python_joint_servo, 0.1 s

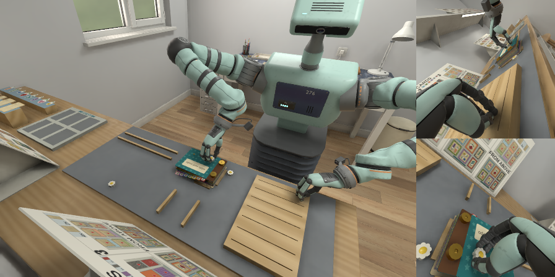R joints 117 73 -105 134 -150 94 -93, 480 -202 881, 0 0 -100, 92 -39 0, 14, tips 12 25 105, 20 51 105, 6 54 105. L joints -65 143 60 121 140 14 -50, 480 97 858, 24 -34 -91, -51 76 -41, 0, tips 12 -37 99, 20 -40 103, 3 -36 103. Torso joints 150. Base. Camera 957 35 1345, -72 -38 -58, -48 88 2
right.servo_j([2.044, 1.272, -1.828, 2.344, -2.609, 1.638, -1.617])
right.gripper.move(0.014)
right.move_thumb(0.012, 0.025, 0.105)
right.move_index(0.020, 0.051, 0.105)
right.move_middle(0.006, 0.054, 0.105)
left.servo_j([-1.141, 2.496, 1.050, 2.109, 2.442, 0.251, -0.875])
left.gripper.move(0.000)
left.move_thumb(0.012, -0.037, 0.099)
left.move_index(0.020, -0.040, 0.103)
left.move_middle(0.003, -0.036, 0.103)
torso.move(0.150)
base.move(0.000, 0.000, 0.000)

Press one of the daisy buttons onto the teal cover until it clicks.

right.servo_j([2.035, 1.269, -1.835, 2.345, -2.627, 1.634, -1.610])
right.gripper.move(0.000)
right.move_thumb(0.013, 0.032, 0.103)
right.move_index(0.019, 0.047, 0.104)
right.move_middle(0.006, 0.051, 0.104)
left.servo_j([-1.157, 2.503, 1.059, 2.099, 2.433, 0.248, -0.871])
left.move_thumb(0.008, -0.034, 0.100)
left.move_index(0.020, -0.038, 0.102)
left.move_middle(0.001, -0.042, 0.107)
